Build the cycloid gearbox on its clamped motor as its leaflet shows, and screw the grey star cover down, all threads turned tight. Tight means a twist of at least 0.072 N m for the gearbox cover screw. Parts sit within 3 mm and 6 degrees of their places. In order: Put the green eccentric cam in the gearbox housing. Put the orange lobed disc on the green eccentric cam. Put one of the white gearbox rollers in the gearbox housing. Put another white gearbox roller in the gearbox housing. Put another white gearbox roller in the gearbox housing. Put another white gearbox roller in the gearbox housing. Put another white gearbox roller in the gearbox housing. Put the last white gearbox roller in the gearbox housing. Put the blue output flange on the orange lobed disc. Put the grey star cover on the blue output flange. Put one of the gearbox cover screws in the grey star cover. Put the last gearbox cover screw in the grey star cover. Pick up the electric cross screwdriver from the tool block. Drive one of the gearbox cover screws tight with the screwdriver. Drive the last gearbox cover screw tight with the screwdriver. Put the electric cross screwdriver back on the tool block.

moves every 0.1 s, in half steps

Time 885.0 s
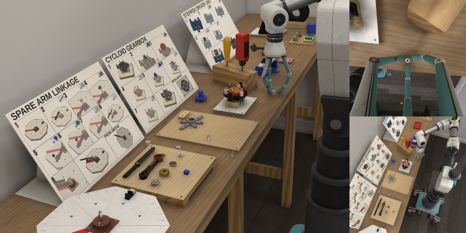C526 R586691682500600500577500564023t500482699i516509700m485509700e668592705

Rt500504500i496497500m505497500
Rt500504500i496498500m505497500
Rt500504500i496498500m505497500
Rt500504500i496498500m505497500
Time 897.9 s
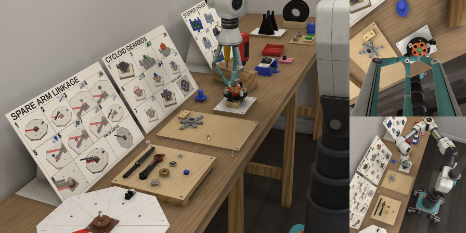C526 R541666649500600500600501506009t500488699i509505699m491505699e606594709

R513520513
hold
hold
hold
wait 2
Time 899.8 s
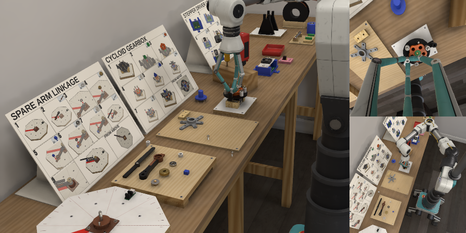C526 R543673650500600500600500506010t500488699i509505699m491506699e608598709

R500508498
hold
Ri493496497m508494497
hold
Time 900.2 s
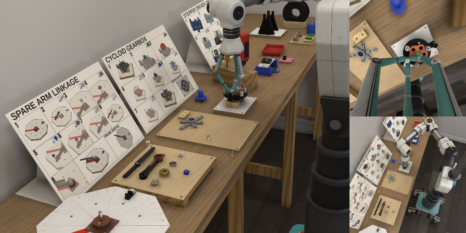C526 R543674650500600500600500506010t500488699i509505699m491506699e608597709

Ri492496497
Rt500506498
Rt500504499i494496498m507496498
Rt500501499i498499499m502499499
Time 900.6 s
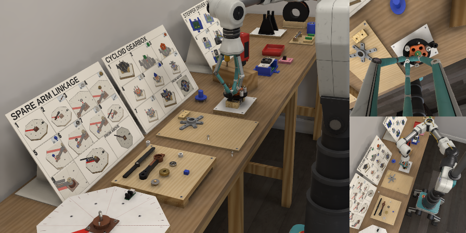C526 R543674650500600500600500506009t500488699i509506699m490505700e608597709

Rt500499500i501500500m499500500
Rt500499500m499501500
Rt500498500i502501500m499501500
Rt500497500i502501500m498501500
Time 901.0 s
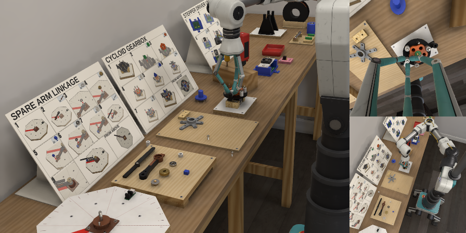C526 R543674650500600500600500506013t500486699i510506699m489507700e608597709

Rt500494500i507504500m494503500
Rm494503500
Rt500497501
Ri502501500
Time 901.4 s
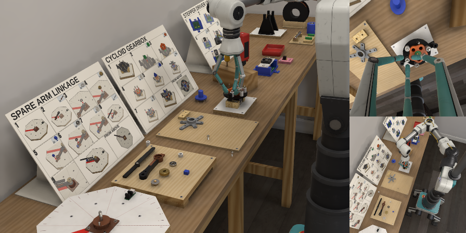C526 R543675650500600500600500506027t500480699i517510700m483510700e608597709

hold
hold
R496476494
R489454487500498500500
R461448467500496500500
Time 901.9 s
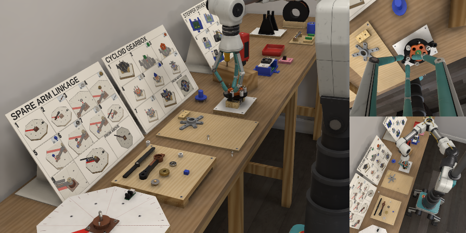C526 R541671650500600500600500507027t500480700i517510700m483510700e607596709

R428456442500492500500
R398470420500490500500
R379480404500488500500
R372490395502486500500
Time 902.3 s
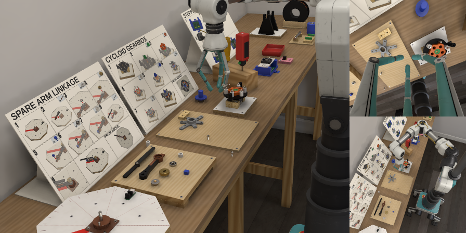C526 R525666637501600500599499512027t500480700i517510700m483510700e589595703

R368496393502486500500
R366502393500486502500e369498403
R366506395500486502500
R368512395500486502500
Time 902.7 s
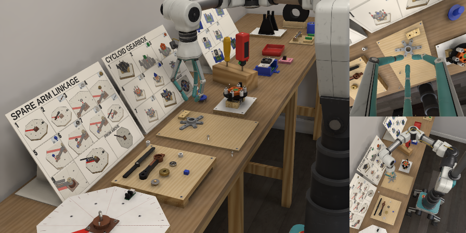C526 R503667621501600500598499520027t500480700i517510700m483510700e566595687

R368518395500488502500
R370526395500488504500
R374534399500488504500
R385544406500488504500
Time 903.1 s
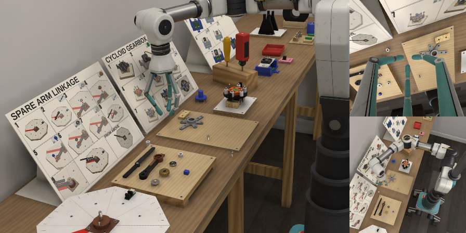C526 R481671604501600500596499527027t500480700i517510700m483510700e549596666

R398552420500488504500
R421560437502490504500
R443562455502492504500
R468556473500494502500
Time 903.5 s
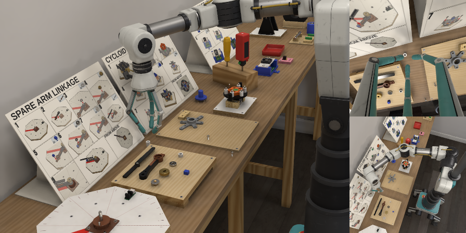C526 R469681594501600500595499532027t500480700i517510700m483510700e541601647

R485544489500496502500
R494528496
hold
hold
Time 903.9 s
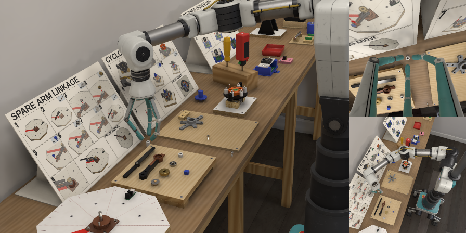C526 R467686593501600500594499534027t500480700i517510700m483510700e540604644

hold
hold
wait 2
R502510498
R502520498
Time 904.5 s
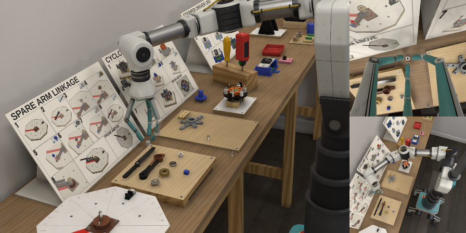C526 R467686593500600500594500534027t500480700i517510700m483510700e540604644

R502528498
R502526498
hold
hold
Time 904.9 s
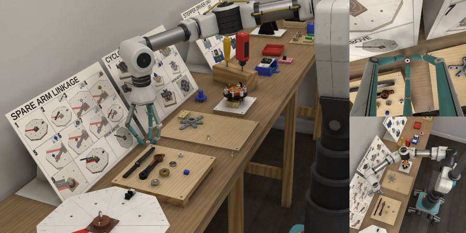C526 R467691593500600500594499534027t500480700i517510700m483510700e540606643

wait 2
Rt500503500i498498500m503498500
Rt500505500i496497500m505497500
Rt500505500m505497500
Rt500505500i495498500m505497500
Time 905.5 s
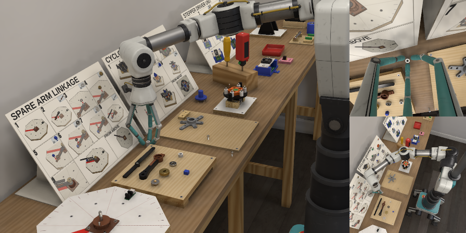C526 R467691593500600500594500534018t500485700i514508700m487507700e540606643

Rt500505500i495498500m505497500
Rt500505500i495498500m505497500
Rt500505500i496497500m505497500
Rt500504499i495497498m506497498
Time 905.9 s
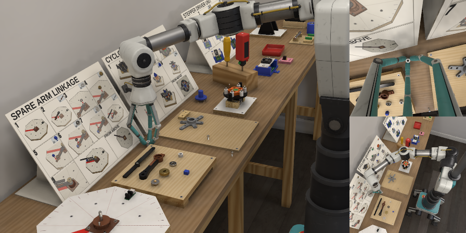C526 R467691593500600500594500534011t500489700i511507700m490505701e540606643

Rt500507497i490494496m511494495
Rt500508496i489493495m512494494
Rm511494495
hold
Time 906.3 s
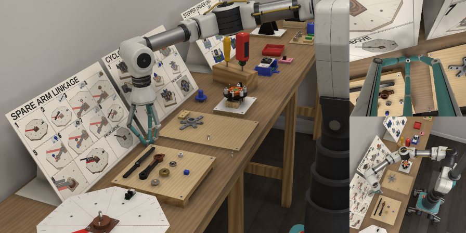C526 R467691593500600500594500534009t500489699i510506700m491505700e540606643

Rm510494496
hold
hold
R504474498
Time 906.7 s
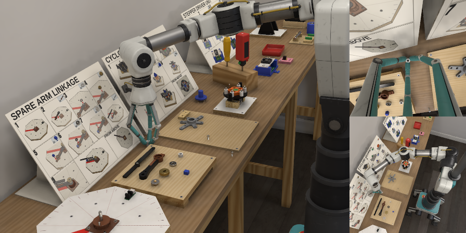C526 R467691593500600500594500534009t500489699i510506700m491505700e540606643

R508450503500502500500
R523424518500506502500
R541412537500508500500
R567410564500510500500
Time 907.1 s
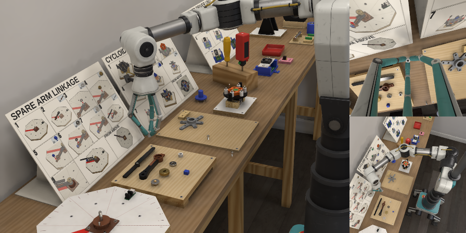C526 R470681596499600500595501531009t500489699i510506700m491505700e542601650

R588418583500510498500
R602430599500512498500
R612442605500512498500
R618454610500512498500
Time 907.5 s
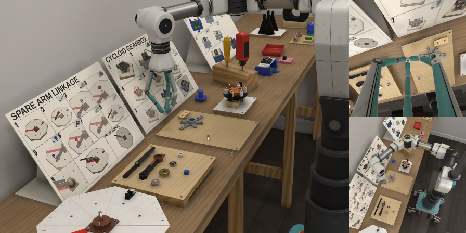C526 R485669611499600500597501525009t500489699i510506700m491505700e552595671

R619464612500512498500
R619472612500512498500
R620478610500512498500
R619484612500512496500
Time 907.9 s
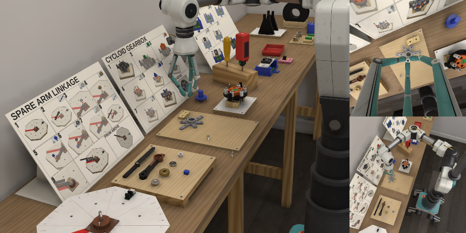C526 R504664630498600500598502519009t500489699i510506700m491505700e570593691

R621488612500512496500
R619492612500512498500
R618496608500510498500
R608502601500510498500
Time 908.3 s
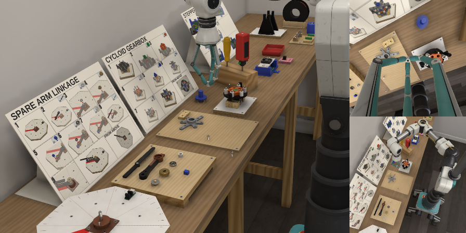C526 R524663648499600500599501512009t500489699i510506700m491505700e593593705

R599508590500510498500
R582512575500508498500
R567516560502506498500
R545520540502504498500
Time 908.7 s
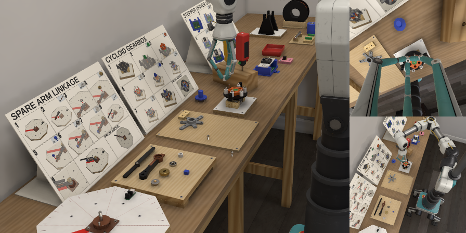C526 R538665662499600500600501507009t500489699i510506700m491505700e613594711

R526522522
R511518509
Re510500501
R502502498
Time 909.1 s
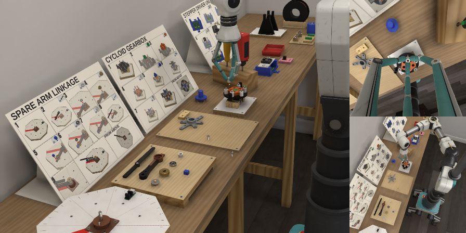C526 R542668665500600500600500506009t500489699i510506700m491505700e617595711

hold
Rt500507498i489493495m510495496
hold
hold
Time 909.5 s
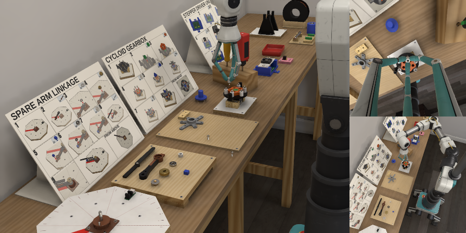C526 R542668665500600500600500506009t500489699i510506699m491505700e617594711

R500500496
R500504496
R500508496
R500510496
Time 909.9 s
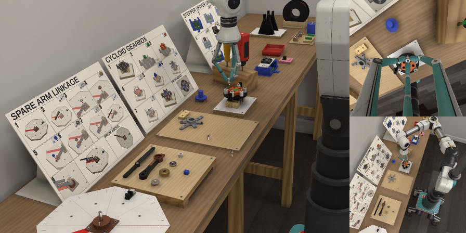C526 R542669665500600500600500506009t500489699i510506699m491505700e617595711

R500510496
R500510498
R500510498
R500512498
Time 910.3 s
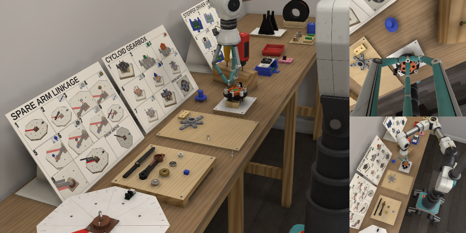C526 R542671665500600500600500506009t500489699i510506699m491505700e617595711

R500512498
R500512498
R500512498
R500512498
